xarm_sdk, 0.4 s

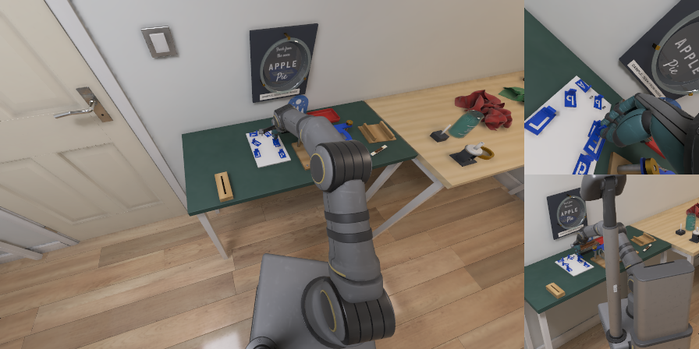R 644 198 888, 5 -2 -100, 98 22 4, 1, tips 13 32 104, 21 45 106, 5 46 105. Base. Camera 13 169 1460, 59 8 -80, 13 -99 0
arm.set_servo_cartesian([643.9, 197.5, 887.8, 177.7, 1.5, 102.5])
arm.set_gripper_position(7)
arm.move_thumb(12.8, 32.4, 104.0)
arm.move_index(20.5, 45.3, 105.6)
arm.move_middle(5.3, 46.0, 105.2)
base.move(0.0, 0.0, 0.0)

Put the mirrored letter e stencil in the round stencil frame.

arm.set_servo_cartesian([654.4, 97.7, 941.2, 171.9, 5.4, 108.0])
arm.set_gripper_position(1)
arm.move_thumb(14.3, 41.2, 101.1)
arm.move_index(19.1, 40.0, 103.6)
arm.move_middle(5.5, 42.5, 103.5)
base.move(0.0, -0.1, 0.0)
